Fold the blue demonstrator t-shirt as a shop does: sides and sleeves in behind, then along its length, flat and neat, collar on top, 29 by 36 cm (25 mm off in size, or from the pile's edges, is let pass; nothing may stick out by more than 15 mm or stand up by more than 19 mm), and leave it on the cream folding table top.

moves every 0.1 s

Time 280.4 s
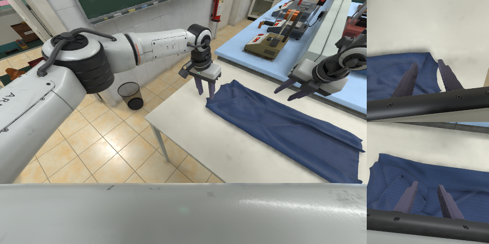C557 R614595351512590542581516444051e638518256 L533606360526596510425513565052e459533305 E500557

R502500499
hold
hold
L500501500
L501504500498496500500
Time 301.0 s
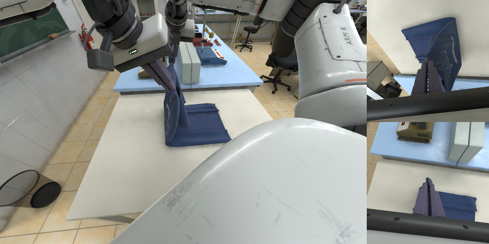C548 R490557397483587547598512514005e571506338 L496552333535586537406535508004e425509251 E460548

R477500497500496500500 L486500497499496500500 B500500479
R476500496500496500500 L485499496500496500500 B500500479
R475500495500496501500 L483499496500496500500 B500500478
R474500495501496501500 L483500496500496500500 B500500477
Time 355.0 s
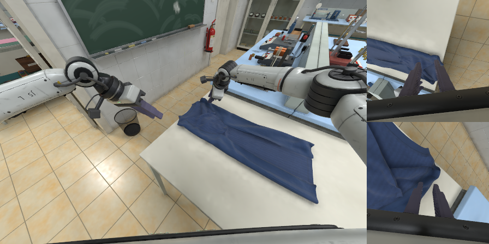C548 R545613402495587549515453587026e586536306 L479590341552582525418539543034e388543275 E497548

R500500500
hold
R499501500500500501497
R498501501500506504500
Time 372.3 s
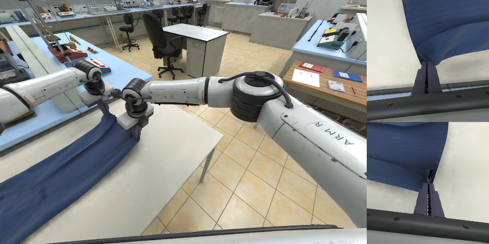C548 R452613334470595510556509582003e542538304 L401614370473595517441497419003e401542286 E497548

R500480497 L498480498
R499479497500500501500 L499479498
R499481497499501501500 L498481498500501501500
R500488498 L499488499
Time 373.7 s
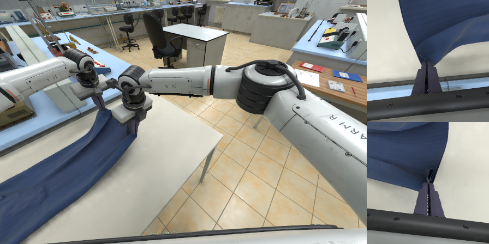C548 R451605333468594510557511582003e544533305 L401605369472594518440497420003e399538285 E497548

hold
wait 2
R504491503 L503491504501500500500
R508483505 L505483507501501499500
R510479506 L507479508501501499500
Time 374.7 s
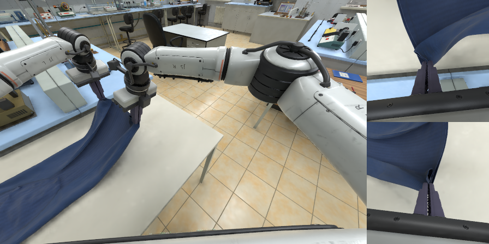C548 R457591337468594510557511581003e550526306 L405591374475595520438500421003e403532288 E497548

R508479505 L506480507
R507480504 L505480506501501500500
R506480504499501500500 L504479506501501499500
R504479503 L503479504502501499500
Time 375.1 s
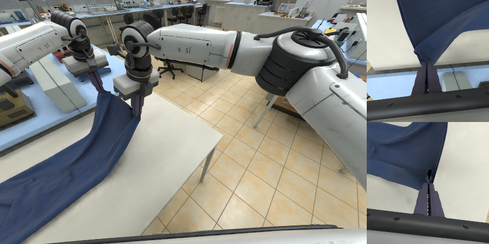C548 R460582338468594510558511581003e552522306 L406582377476595522437502422003e406528290 E497548

R503479503500500501500 L502479503502501500500
R502478502501500501500 L501479502
R502479502 L502478502501501500500
R502479502501501500500 L502479502502501500500
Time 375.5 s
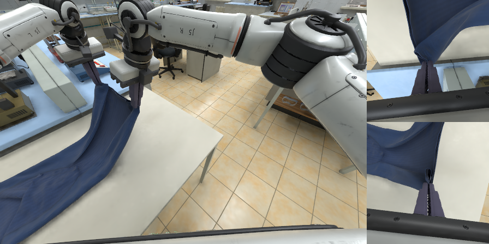C548 R461572340467594511558511581003e552518305 L407572378476594524436504423003e407524290 E497548

R501479501501501501500 L501479502502501500500
R501478501 L501478501
R502478502 L502478501501501500500
R501479502500500501500 L502479502502501500500
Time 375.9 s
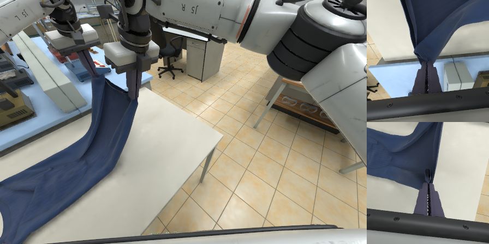C548 R461564340466593512559511580003e553514304 L408564378477594526435505424003e409520290 E497548

R500480501 L501480501502501500500
R501488500 L501487500
R500496500
L500500501
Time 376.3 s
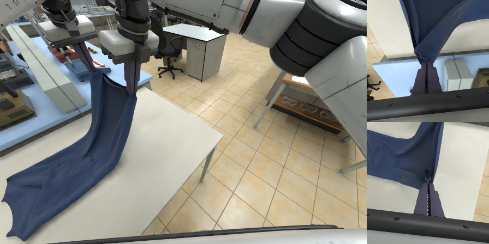C548 R462558340466593512558511580003e552511303 L408558379477593528434506425003e409517289 E497548

hold
hold
hold
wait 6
R508501508502501500500 L507501508502501500500
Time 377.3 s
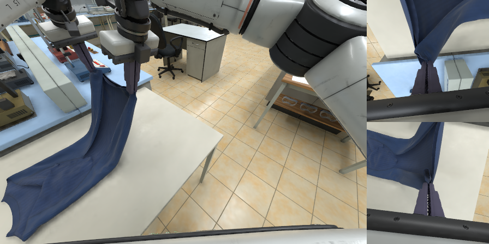C548 R462559340466593512558511580003e552511303 L408559379477593528434506425003e410517290 E497548

R515501516503501500500 L515502516504501499500
R518502519502501500500 L518502519504501499500
R516502517502501500500 L516501518505502500500
R513501515503501500500 L513501515505502500500
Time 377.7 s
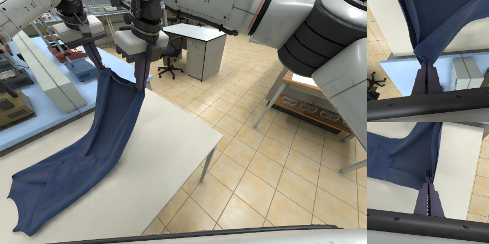C548 R468559348466593516560509580003e557512304 L415559386478592534433511427003e415518292 E497548

R511501513503501500500 L511501512505502499500
R510501511503501499500 L510501511505502499500
R508501508503501500500 L507500509504501499500
R500499500501500501500 L500499500503501499500
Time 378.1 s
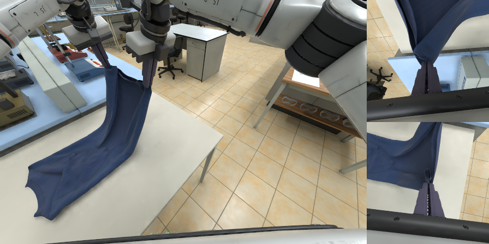C548 R472560353466592521561505579003e561512305 L419560391480589540432517429003e416519293 E497548

R493498491499499502500 L493497492
R486496485498499503500 L487497486502501500500
R485496483498499504500 L486496483
R484496481498499504500 L484496482501501500500
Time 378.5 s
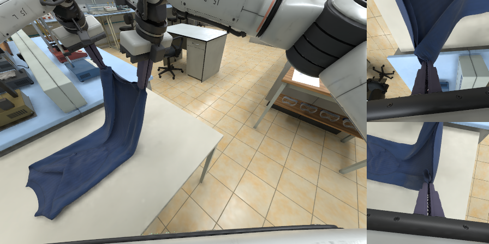C548 R468558347462591518559509580003e561512305 L414559386480588543431519430003e406520288 E497548

R483496480498499503500 L483496481501502500500
R482496480498499503500 L482496480
R481496479498499503500 L482496479501501499500
R482496479498498504500 L483497480
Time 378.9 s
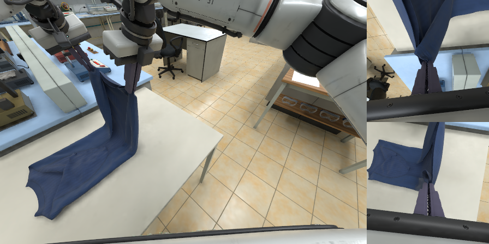C548 R460557338457589515558514580003e558512304 L407557377482587545429520432003e394521279 E497548

R482497480498498504500 L483498481501501500500
R483500481498499503500 L484500482501501500500
R483502481498499503500 L483502482501501500500
R483503481499499503500 L483504482
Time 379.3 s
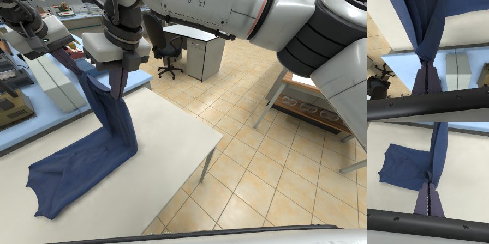C548 R452557330453587511555519581003e556512304 L399556369482586547428522434003e386523271 E497548

R484504482499500503500 L484504482501500500500
R484505481498499503500 L484504482501501501500
R483505481498499503500 L484505482
R483505481498499503500e493498498 L484505482
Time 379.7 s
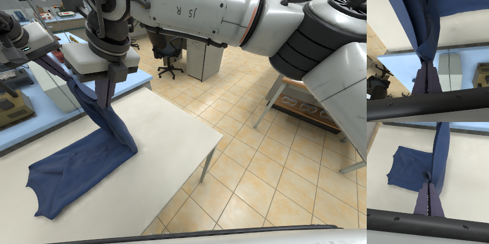C548 R445558321449585509553523581003e553514304 L392558361482585549427522435003e379525261 E497548

R483505481498499503500e492499498 L484505482501500500500
R483505481499499503500e491502499 L484506481501501500500
R483506481498499503500e490503499 L483506481
R483507481e490503498 L483507482500501500500
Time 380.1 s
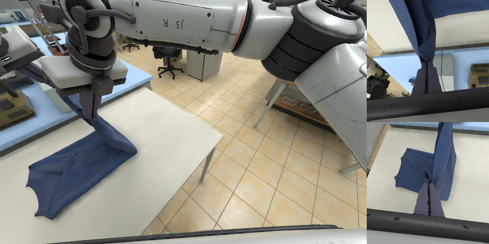C548 R437561313445583506551528581003e549514303 L385561352482585550427523436003e374528251 E497548

R485507482499500502500e490505499 L485507483
R490503489499500502500e495504500 L491504489501500500500
hold
R500500500
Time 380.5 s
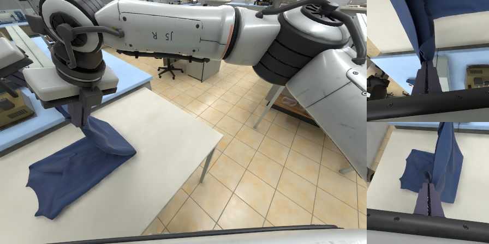C548 R433563308443582505551530581003e546515303 L381563348483584551426523436003e372529245 E497548

L500500501
hold
hold
hold
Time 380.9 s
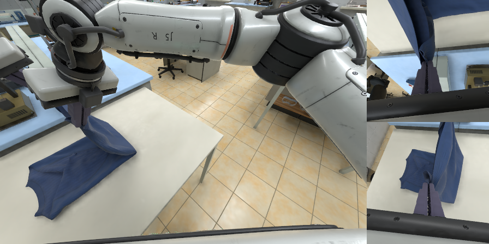C548 R433563308443582505550530581003e546515303 L381563348483584551426523436003e372529245 E497548

R501500501
L501500501 B500500501
R501500501 B500500503
R501500501 L501500502 B500500504
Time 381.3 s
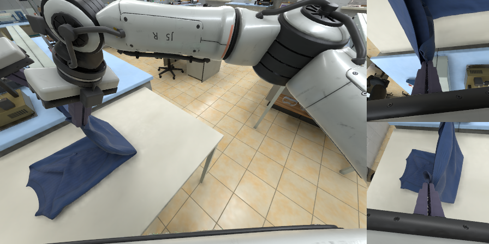C548 R433563308443582505550530581003e546515303 L381563348483584551426523436003e372529246 E497548

R502500501 L502500502500501500500 B500500505
R503500502500501500500 L504500503 B500500507
R503500503 L505500504500501500500 B500500508
R504500503500501500500 L506500506500501500500 B500500509
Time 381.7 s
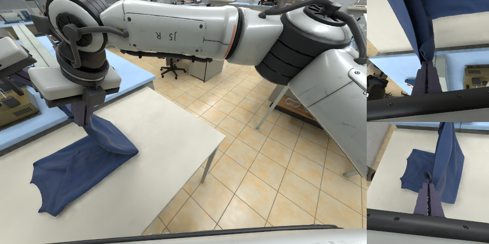C548 R434563309443582505551530581003e547515303 L382563349483584551426523437003e372529247 E497548

R505500503500502500500 L508500507500502500500 B500500510
R506500504500502500500 L509500507500502500500 B500500512
R507499505500502500500 L509499508500502500500 B500500513
R507500506500502500500 L510499509500502500500 B500500514
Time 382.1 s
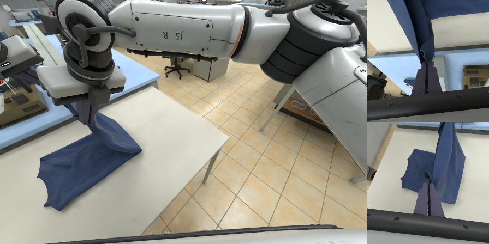C548 R437563311444582507553530579003e550515304 L386563353484585551424523439003e374529251 E497548

R508500506500502500500 L512500510500502500500 B500500515
R509500506500503500500 L514500511501503500500 B500500516
R510500507500503500500 L514500512501503500500 B500500517
R511500507500503500500 L515500513500503500500 B500500519
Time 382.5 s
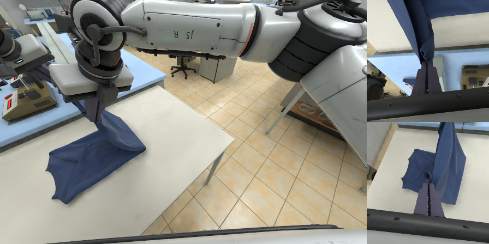C548 R441563313444582509556530577003e554514304 L392563357487584552422523442003e376528255 E497548

R512500508500503500500 L516500513500503500500 B500500520
R512500507500503500500 L518500513500504500500 B500500520
R513500508500504500500 L520500514500504500500 B500500520
R514500508500504500500 L521500514500504500500 B500500521
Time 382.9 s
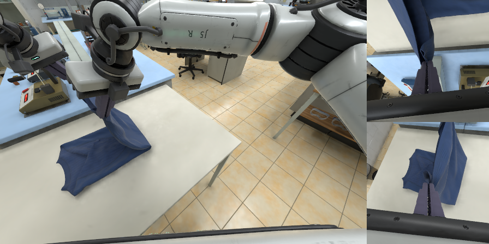C548 R446563317444582512561530574003e559514305 L400563364489585552418523447003e379527262 E497548

R515499509500504500500 L521500514501504500500 B500500522
R515500508500504500500 L522500514501504500500 B500500523
R515500508500504500500 L523499515500504500500 B500500523
R516500507500504500500 L524499515500505500500 B500500524
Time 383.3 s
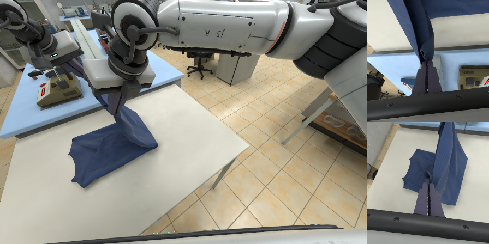C548 R453563321445582516565530570003e565513305 L410563370492585553415523452003e384527269 E497548

R517500508500505499500 L525500515500505500500 B500500524
R517500508500505499500 L525500514501504500500 B500500524
R518500508500505500500 L526500514501505500500 B500500524
R519500507500505500500 L527500514500505500500 B500500525
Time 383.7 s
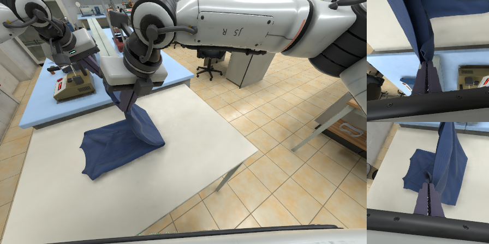C548 R461563324447582520570530565003e571512305 L421563376496584554412523458003e390526276 E497548

R518500507500504500500 L527500514500505500500 B500500525
R518500507499504500500 L527499513500505500500 B500500524
R519500506499505500500 L528500512500505500500e517495514 B500500524
R519500506500505500500 L529500512501504500500 B500500524
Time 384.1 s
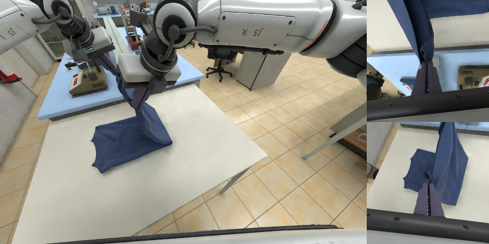C548 R469563327448582523574530559003e578512304 L433563382500585553409522465003e397525283 E497548

R519500506500505500500 L528499511501504500500 B500500524
R519500506500505500500 L527499511500505499500 B500500523
R518500505500504499500e515495495 L528500511500505499500 B500500523
R518500504500504499500 L528500510500505500500 B500500523
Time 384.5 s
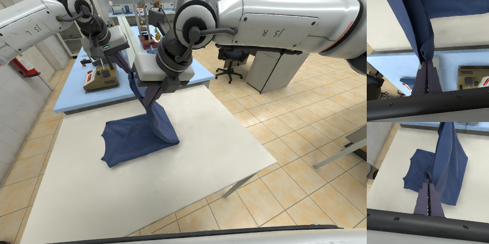C548 R477563330450582527579530554003e585511302 L445563387505585553407523471003e405524288 E497548

R518500504500505500500 L527499508501504500500 B500500522
R518500504500505500500 L526499508501504500500 B500500521
R518500504500504500500 L526500508500504500500 B500500520
R517500503500504500500 L526500507500504500500 B500500520
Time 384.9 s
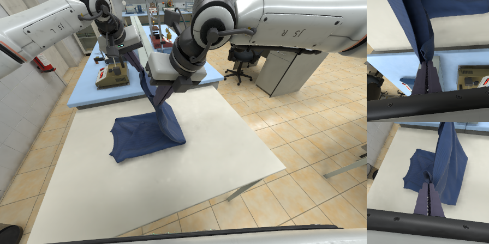C548 R485563332452582531582530549003e592511300 L457563391508584553405523477003e414524293 E497548

R516500503500504500500 L525500506500504500500 B500500519
R515500502500504500500 L524500506500504500500 B500500518
R515500502500504500500 L523499506501504500500 B500500517
R515500501500503500500 L522499505501504500500 B500500516
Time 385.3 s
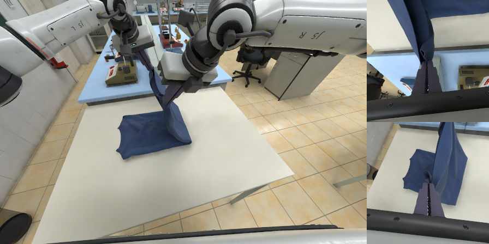C548 R492563333454582534585530543003e597511298 L468563394511584553404523483003e422523296 E497548

R514500501500503500500 L521500504500503500500 B500500515
R513500501500503500500 L520500503500503500500 B500500514
R512500502500503500500 L519500503500503500500 B500500513
R511500501500503500500 L517500503500503500500 B500500512
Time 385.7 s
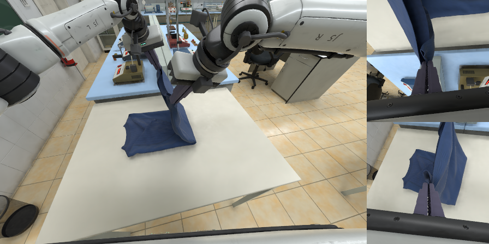C548 R498563333455582536587530539003e602512296 L477563395513584552403523488003e429523298 E497548

R511500500 L516500503500503500500 B500500510
R510500500500502499500 L515499502 B500500509
R509500501499503500500 L514499502501502500500 B500500507
R507500500 L511500502501502500500 B500500506
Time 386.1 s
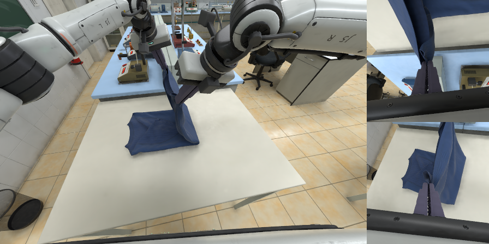C548 R502563334457582537588530536003e605512294 L483563396515584552403523492003e435523299 E497548

R506500500500501500500 L509501501500502500500 B500500505
R505500500 L507500500 B500500504
R504500500500501500500 L506500500
R503500500500501500500 L505500501500501500500
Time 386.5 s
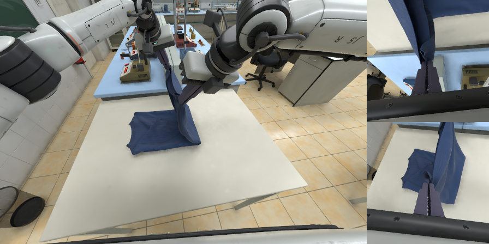C548 R504563333457582538589530535003e607513293 L487563397516584551403523493003e438523300 E497548

R503500500500501500500 L504500501
L503499500
hold
R500499500
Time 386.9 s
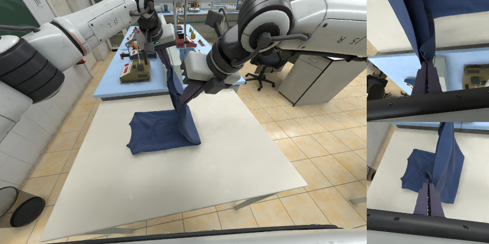C548 R505563334458582538589530534003e607513293 L488563397517584551403523494003e439522300 E497548

L501501500
R501500500
L500500500
R500500500
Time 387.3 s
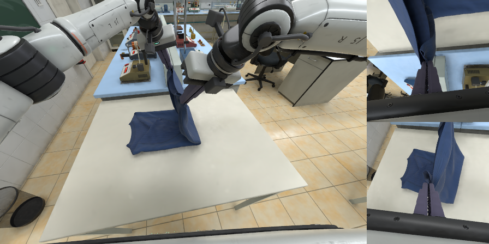C548 R505563334458582538589530534003e607513293 L488563397517584551403523494003e439523300 E497548

hold
R500500500 L500500500
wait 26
R491502498499500500500 L492502498499500501500
R482504496498501499500 L483504496498500501500
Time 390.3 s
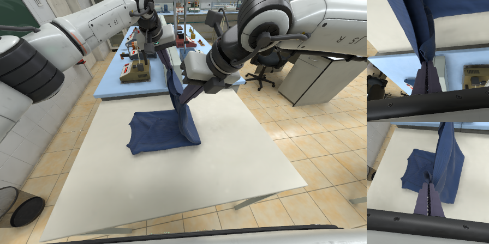C548 R504563333458582538589530534003e606512294 L487563397516585551403522494003e438523300 E497548

R478505495498501499500 L479505496498499501500
R479506495498501499500 L479506496498499501500
R480507495 L481507495498500502500
R480507495498500499500 L481507495498500502500
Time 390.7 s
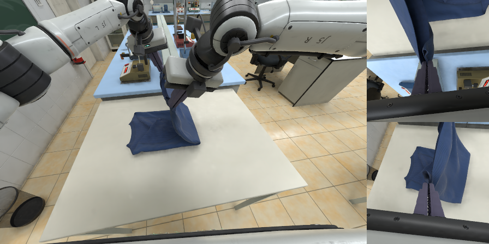C548 R495566331460584536590530531003e596511298 L478566395514586548402520493003e431524299 E497548

R479507495498500499500 L480508496497499502500
R479508496498501500500 L480508496497499502500
R480512496498501499500 L481511496497499502500
R480514496498500499500 L480514496497499502500
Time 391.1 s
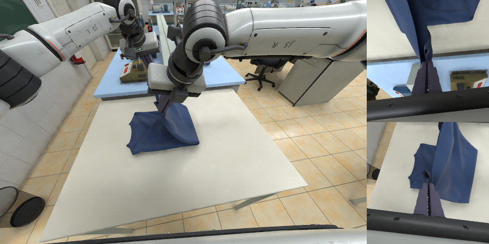C548 R486570329462586533591529530003e586511302 L469570393511589545402517491003e427525298 E497548

R480516496497500499500e477501506 L480517496497499502500
R480518495497501499500e477501505 L481518495497499501500
R481519495498501499500e477507506 L481519495497499501500
R481519496498500499500e477510506 L481520496497499502500
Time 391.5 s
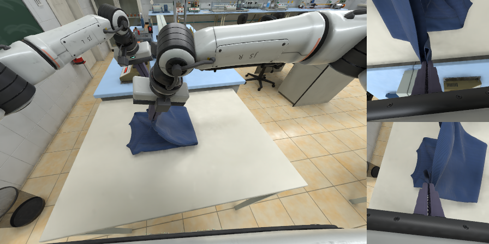C548 R477578327464588530592528528003e576513305 L461578391508591541402514488003e422528297 E497548

R481519497497500499500e477509505 L482519496497500502500
R482520496497501499500 L482520496497499502500
R484520496498501499500 L484520497497499501500
R486521497498500498500 L486521497497499501500
